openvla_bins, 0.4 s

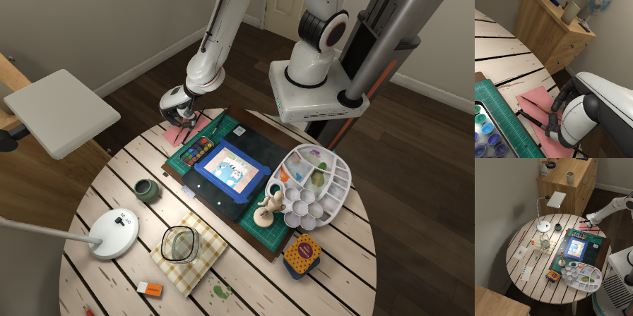R -218 -127 760, 1 50 87, -95 -26 16, 0, tips 24 51 155, 26 77 157, 9 62 95, -14 58 85, -30 57 77. Camera 596, 0 -50 -86

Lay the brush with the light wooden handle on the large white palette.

128 122 118 128 128 128 0 128 128 128 128 128 128 128 129 127 127 130 126 128 129 126
